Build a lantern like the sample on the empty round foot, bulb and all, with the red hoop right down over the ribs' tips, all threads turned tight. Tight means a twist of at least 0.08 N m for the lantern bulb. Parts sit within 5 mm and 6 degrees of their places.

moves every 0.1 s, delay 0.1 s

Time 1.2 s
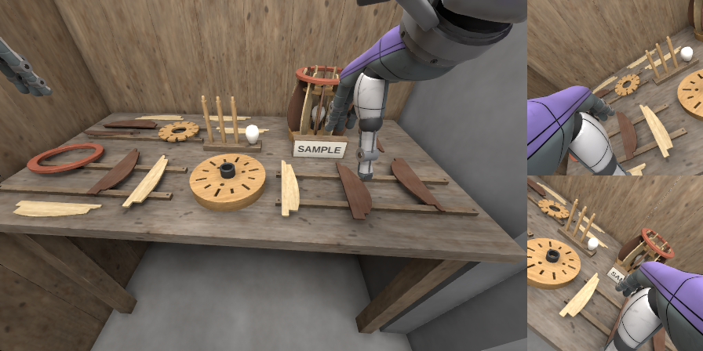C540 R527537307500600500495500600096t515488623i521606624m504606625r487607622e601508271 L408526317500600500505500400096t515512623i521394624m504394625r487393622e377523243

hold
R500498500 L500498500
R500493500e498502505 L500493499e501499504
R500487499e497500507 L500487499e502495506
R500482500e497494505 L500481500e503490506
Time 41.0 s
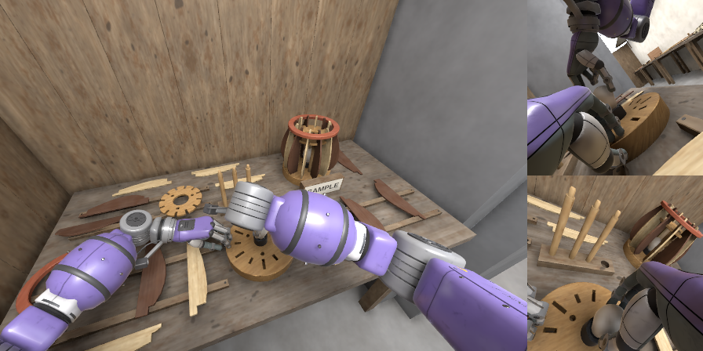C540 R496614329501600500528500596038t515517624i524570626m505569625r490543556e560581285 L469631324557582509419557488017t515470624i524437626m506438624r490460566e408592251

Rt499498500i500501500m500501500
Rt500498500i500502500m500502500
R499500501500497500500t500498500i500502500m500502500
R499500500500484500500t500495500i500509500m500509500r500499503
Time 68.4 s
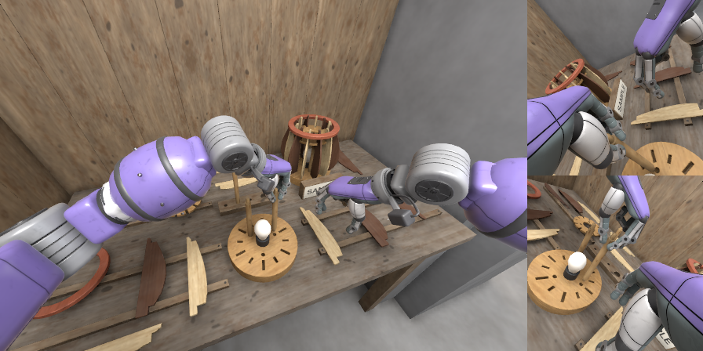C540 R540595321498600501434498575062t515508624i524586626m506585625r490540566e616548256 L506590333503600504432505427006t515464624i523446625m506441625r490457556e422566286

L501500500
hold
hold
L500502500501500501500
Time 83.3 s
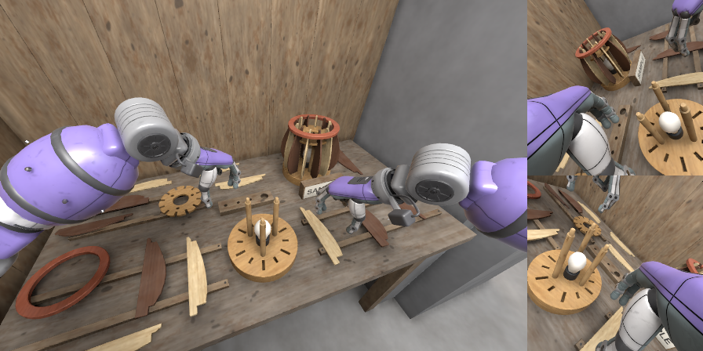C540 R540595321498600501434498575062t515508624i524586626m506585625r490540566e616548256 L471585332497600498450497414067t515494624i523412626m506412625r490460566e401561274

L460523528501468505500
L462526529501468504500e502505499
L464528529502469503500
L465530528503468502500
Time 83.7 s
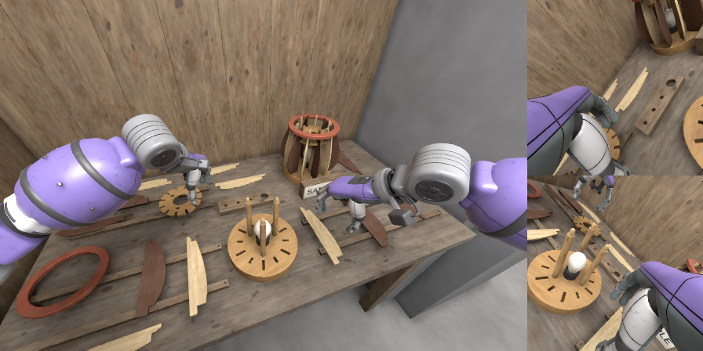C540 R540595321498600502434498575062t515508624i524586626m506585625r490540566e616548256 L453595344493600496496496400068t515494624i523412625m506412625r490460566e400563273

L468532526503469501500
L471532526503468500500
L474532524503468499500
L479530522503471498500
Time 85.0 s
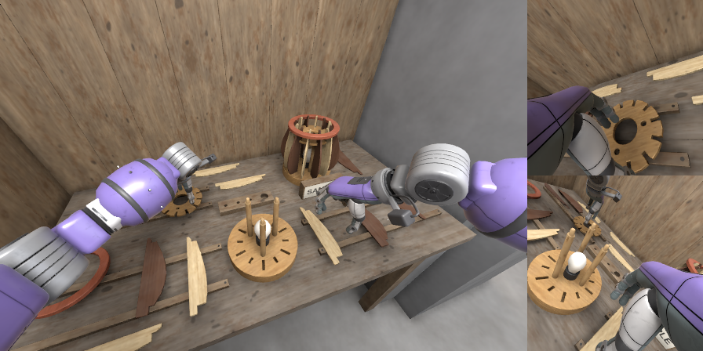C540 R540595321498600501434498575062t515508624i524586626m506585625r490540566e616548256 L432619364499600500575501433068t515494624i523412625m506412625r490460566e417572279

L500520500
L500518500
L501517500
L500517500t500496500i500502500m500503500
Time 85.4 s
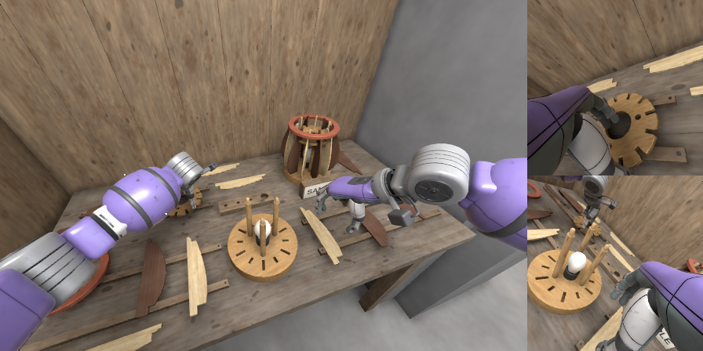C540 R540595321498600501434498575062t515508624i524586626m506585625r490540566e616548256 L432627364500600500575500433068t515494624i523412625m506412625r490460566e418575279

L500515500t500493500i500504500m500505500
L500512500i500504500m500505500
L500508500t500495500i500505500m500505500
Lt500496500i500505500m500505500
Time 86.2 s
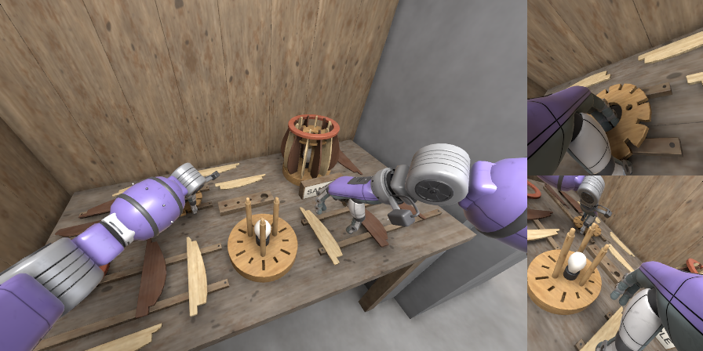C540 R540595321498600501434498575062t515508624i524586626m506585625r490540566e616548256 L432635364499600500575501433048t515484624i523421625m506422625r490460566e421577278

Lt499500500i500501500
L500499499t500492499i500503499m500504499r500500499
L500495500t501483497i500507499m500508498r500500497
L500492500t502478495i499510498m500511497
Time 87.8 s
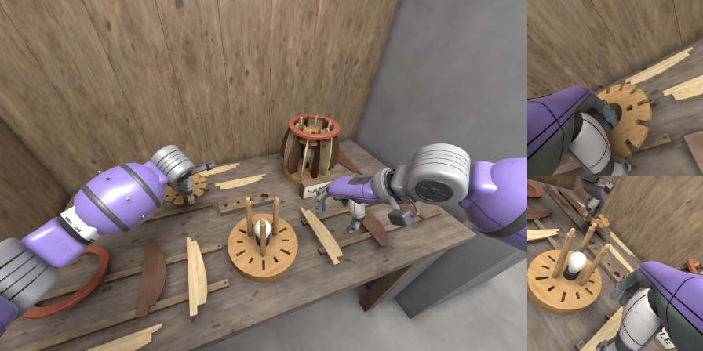C540 R540595321498600501434498575062t515508624i524586626m506585625r490540566e617548256 L439614359501600501549501413043t515483624i523424625m506424625r490458556e409572275

L522466487501527500500
L523467488501527500500
L524468488501526500500
L524471488500526500500e492485502
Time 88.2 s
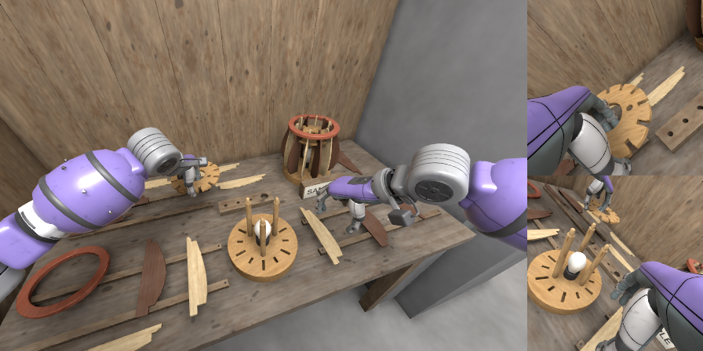C540 R540595321498600501434498575062t515508624i524586626m506585625r490540566e617548256 L449599353501600503510503401043t515483624i523424625m506424625r490458556e402567272

L525472488500526500500e494485503
L526475487501527501500e497488503
L526477486501527501500
L525482485500526500500
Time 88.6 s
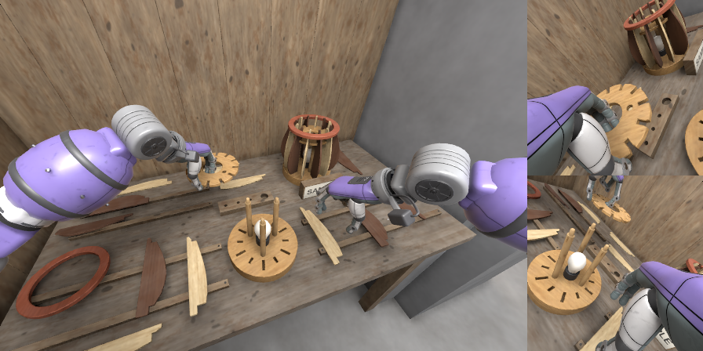C540 R540595321498600501434498575062t515508624i524586626m506585625r490540566e616548256 L460587347501600504470504405043t515483624i523424625m506424625r490458556e399561273

L526485484500526500500
L526489482500526501500
L526493480500526501500
L524498479500526501500
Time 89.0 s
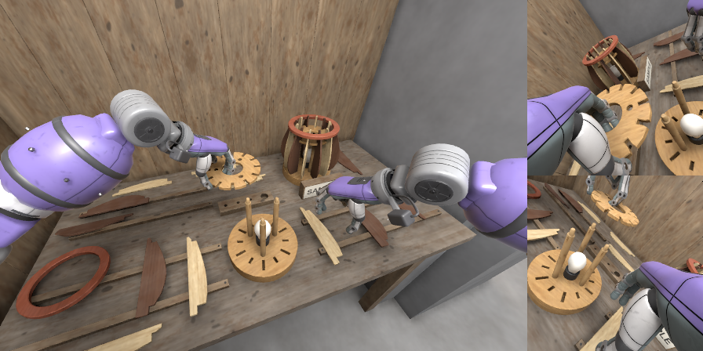C540 R540596321498600501434498575062t515508624i524586626m506585625r490540566e616548256 L470582341501600504439503421043t515483624i523424625m506424625r490458556e400559275

L523502477499527500500
L522508476499525500500
L521512475499524500500
L516510480499519500500
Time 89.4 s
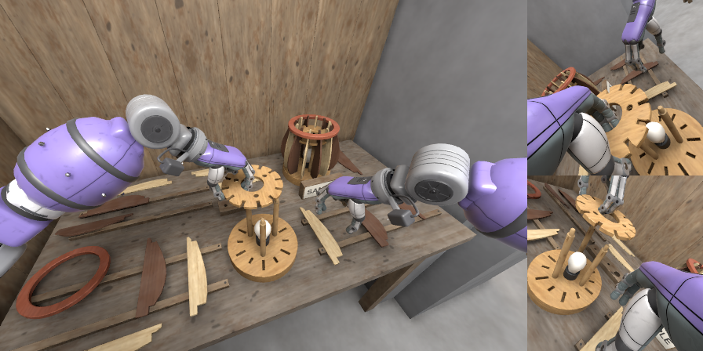C540 R540596321498600501434498575062t515508624i524586626m506585625r490540566e616548256 L482584329501600503411502455043t515483624i523424625m506424625r490458556e403560277

L511507485499514500500
L505504493500507500500
L502501498
hold
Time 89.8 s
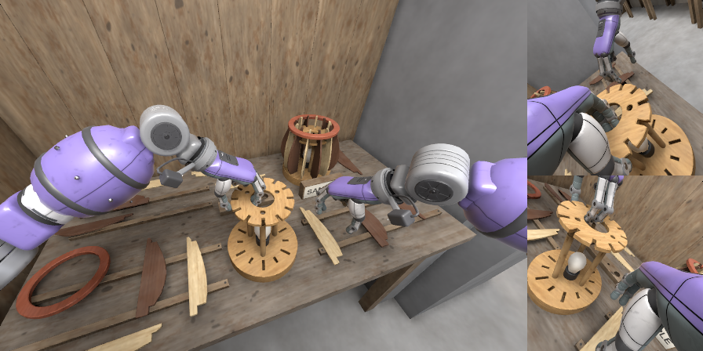C540 R540596321498600501434498575062t515508624i524586626m506585625r490540566e616548256 L485586324501600502404502471043t515483624i523424625m506424625r490458556e405562277

hold
L499505500499499500500
L499509500
L500509500499500500500
L500507501
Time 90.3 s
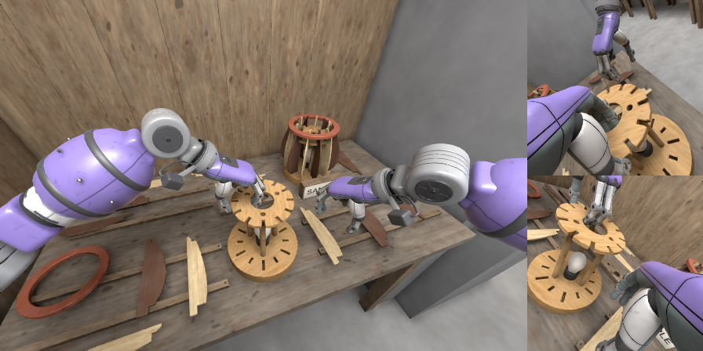C540 R540596321498600501434498575062t515508624i524586626m506585625r490540566e616548256 L485588324501600501404501470043t515483624i523424625m506424625r490458556e405563277

L500505500
L500505500
hold
L500501500
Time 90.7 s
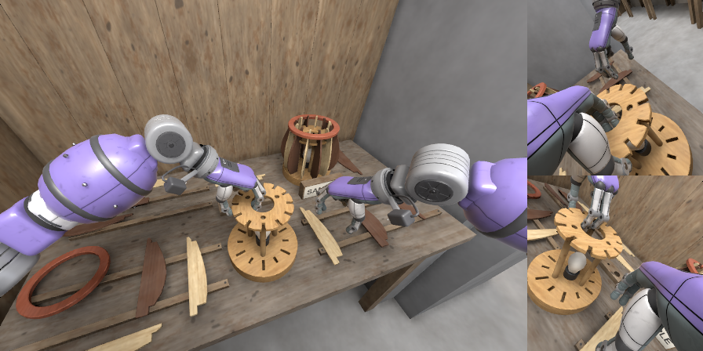C540 R540596321498600501434498575062t515508624i524586626m506585625r490540566e616548256 L486591324501600501404501471043t515483624i523424625m506424625r490458556e405564276

hold
hold
L500504500
L500507500t501483497i500508499m499508498r500499500
L500505500t500494500i500503500m500503500r500499500
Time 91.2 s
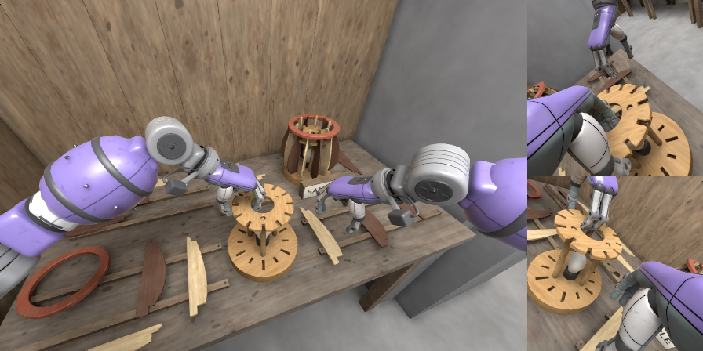C540 R540596321498600501434498575062t515508624i524586626m506585625r490540566e616548256 L486592324501600501404501471043t515483624i523424625m506424625r490458556e405564276

Lt500501500i500499500m500499500r500501500
Lt500501500i500499500m500499500r500501500
Lt500501500i500498500m500498500
Lt500502500i500498500m500498500
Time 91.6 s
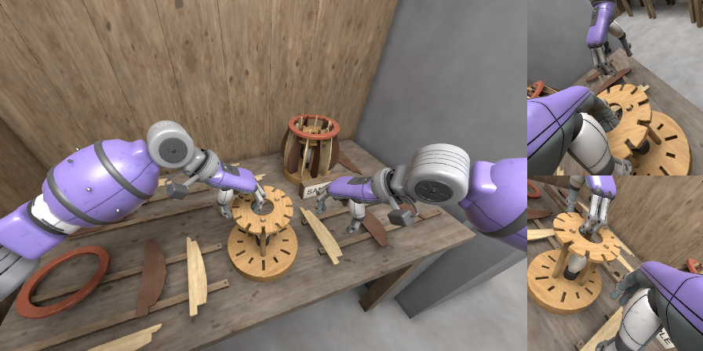C540 R540596321498600501434498575062t515508624i524586626m506585625r490540566e616548256 L486593324501600501404501471047t515485624i523423625m506423625r490458556e405565276

Lt500505500i500494500m500494500r500500502
Lt500509500i500491500m500491500r500501505
Lt500507500r500501505
Lr500501506
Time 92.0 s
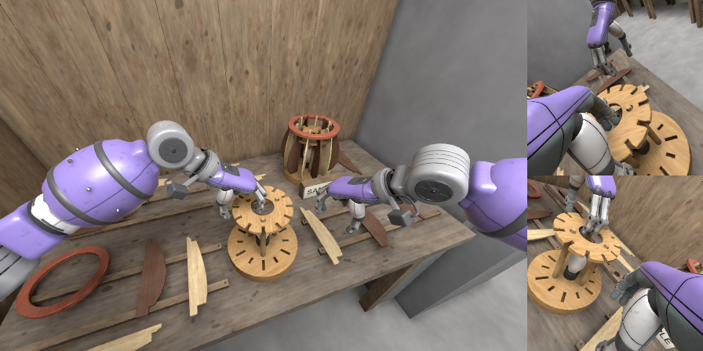C540 R540596321498600501434498575062t515508624i524586626m506585625r490540566e616548256 L486593324501600501404501471058t515490624i523417625m506417625r490458558e405565276

Lr500501505
hold
Lr500500502
hold
hold
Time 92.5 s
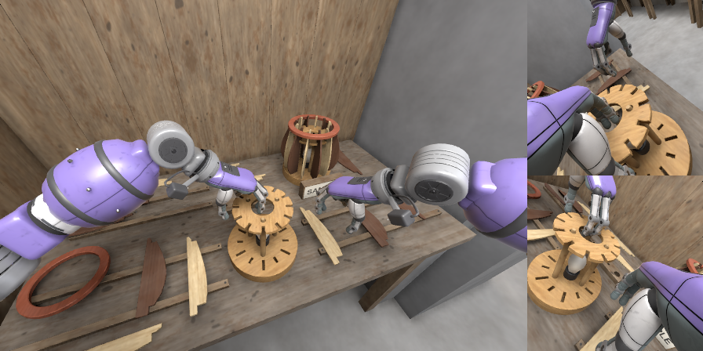C540 R540596321498600501434498575062t515508624i524586626m506585625r490540566e616548256 L486593324501600501404501471066t515494624i523413625m506413625r490460566e405565276

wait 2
L500498500
L500495500
L500485500
L500477500e499486506
L500475500e499485507
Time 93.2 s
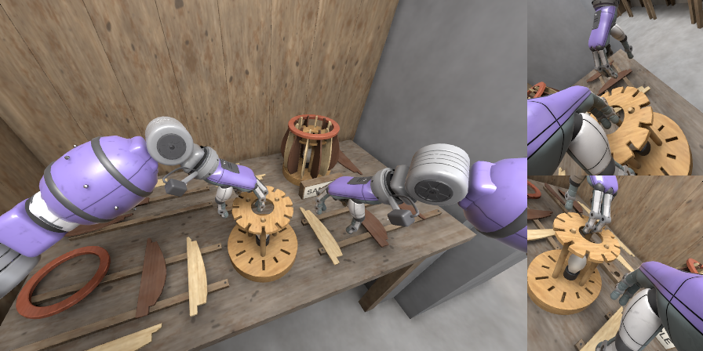C540 R540596321498600501434498575062t515508624i524586626m506585625r490540566e616548256 L486590324501600501404501471066t515494624i523413625m506413625r490460566e405564277

L500478500
L500486500
hold
hold
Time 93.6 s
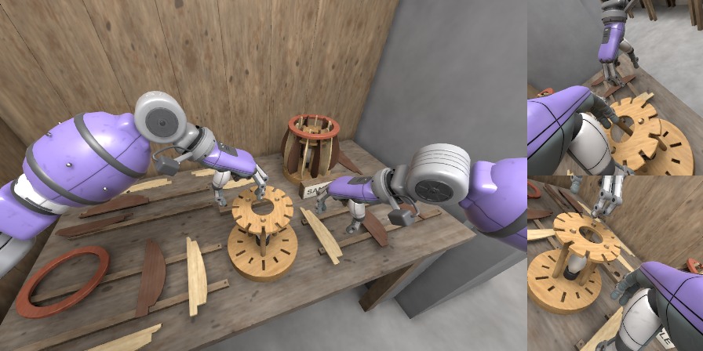C540 R540595321498600501434498575062t515508624i524586626m506585625r490540566e616548256 L486581324501600501404501471066t515494624i523413625m506413625r490460566e405559279

hold
Li500499500m500501500
Lt500504501i498494501m499512496
Lt500511500i495488500m498534480
Lt500516499i493485499m499539462
Lt500514498i494488498m501528459
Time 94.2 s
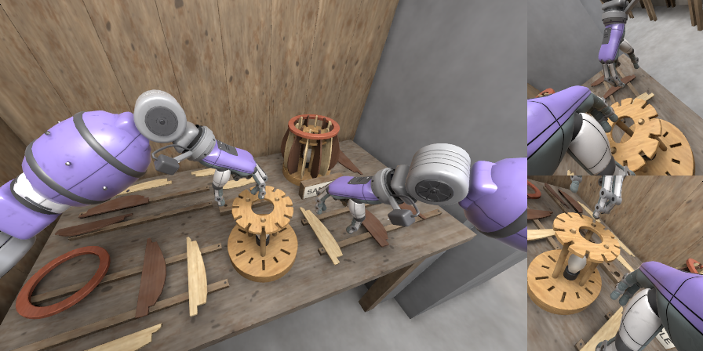C540 R540595321498600501434498575062t515508624i524586626m506585625r490540566e616548256 L486581324501600501404501471066t515498625i521406626m505429619r490460566e405559279

hold
Lm501503489
Lm501501494
hold
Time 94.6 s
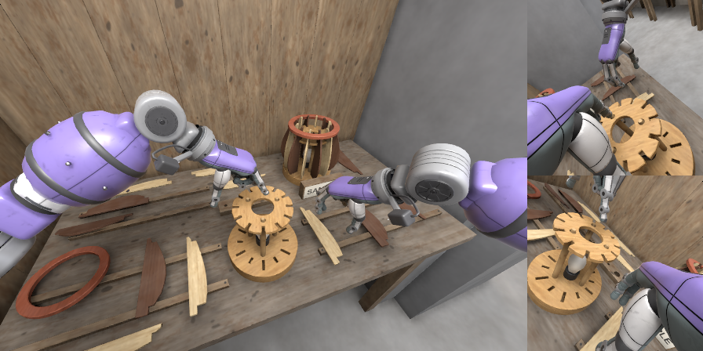C540 R540595321498600501434498575062t515508624i524586626m506585625r490540566e616548256 L486581324501600501404501471071t515512623i515396624m506457579r490460566e405559279

Lm500500497 B499498500
B495492500
B490485501
B485478501
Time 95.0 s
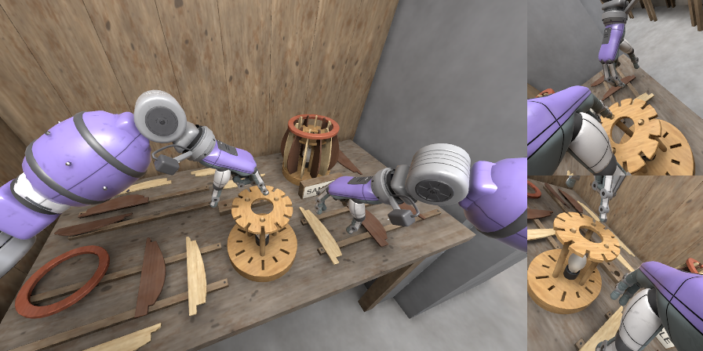C540 R541595321498600501434498575062t515508624i524586626m506585625r490540566e617548256 L486581324501600500404501471071t515512623i515396624m506457575r490460566e406558279

B482472501
B480469502
B479469502
B480471501
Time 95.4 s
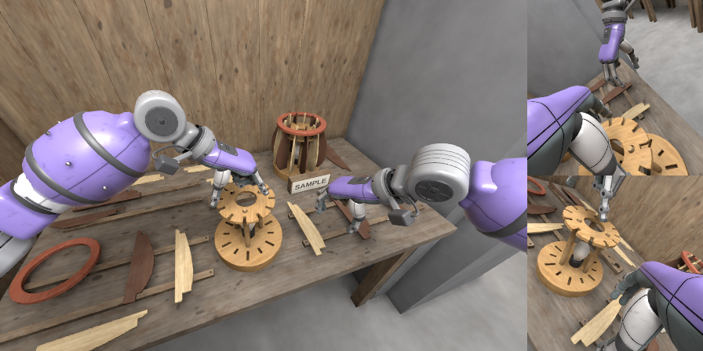C540 R540595321498600501434498575062t515508624i524586626m506585625r490540566e616548256 L486581324501600501404501471071t515512623i515396624m506457575r490460566e405559279

B484475501
B487480501
B492489501
B497496500
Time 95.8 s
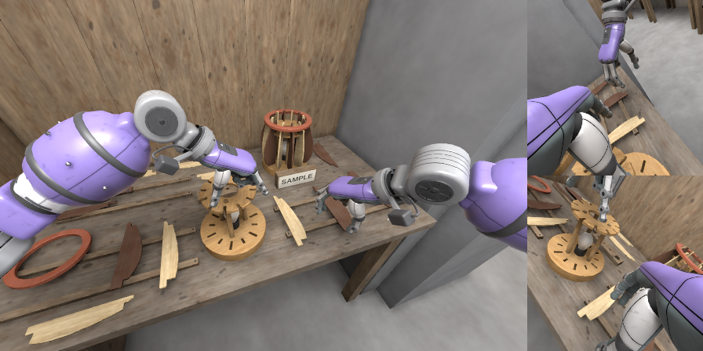C540 R540595321498600502434497575062t515508624i524586626m506585625r490540566e616548257 L485581324501600501404501471071t515512623i515396624m506457575r490460566e404559279

hold
hold
hold
hold
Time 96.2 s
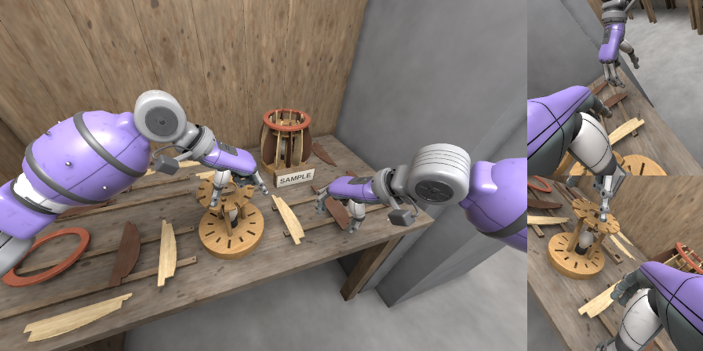C540 R540595321498600501434498575062t515508624i524586626m506585625r490540566e617548256 L486581324501600501404501471071t515512623i515396624m506457575r490460566e405558279

hold
hold
Rt500501500 L498500500t500499500i500501500
Rt500506500i500495499m500494500 L488500500t500494501i500506501
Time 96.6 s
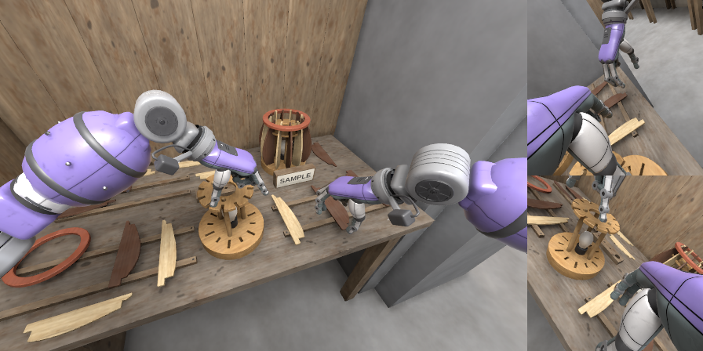C540 R540595321498600501434498575062t515508624i524586626m506585625r490540566e617548256 L486581324501600501404501471071t515512623i515396624m506457575r490460566e405559279

Rt500512500i500490499m500488500 L475500499499500501500t500489501i500511501
Rt500512500i500488500m500488500 L461500498497500502500t500486501i500509500
Rt500511500i500488500m500488500 L451501498497501502500t500487496
Rt500510500i500489500m500490500 L445504499498501501500i500506492
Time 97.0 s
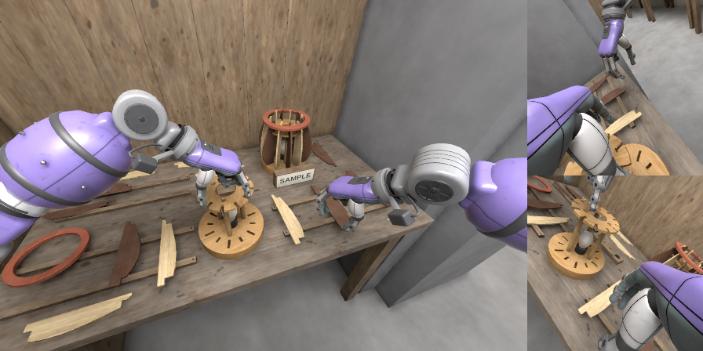C540 R540595321498600501434498575043t515518624i524576625m506575625r490540566e616548256 L475581324500600499404499470054t515501624i515408626m506457575r490460566e399558275

Rt500509500i500495500m500495500 L443508499498500500500t500495494i500503496
Rt500503500i500496500m500496500 L442514500t500498498i500502497
Rt500499500i499500500m500499500 L445519501499499499500t500494499i500505499m500500499r500500499
Rt500504499i499497500m500497500r500500499 L448525501t500500499i500501497r500500501
